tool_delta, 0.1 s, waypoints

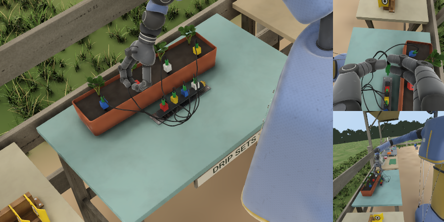R -265 1375 1390, -40 84 -36, -66 1 75, 2, tips 0 -15 158, 15 6 160, -15 14 161. Base. Camera 1622, -7 73 67, 99 10 0

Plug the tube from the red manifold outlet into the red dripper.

R477525481458539547498t500507496i500493496m500492496 B500500500
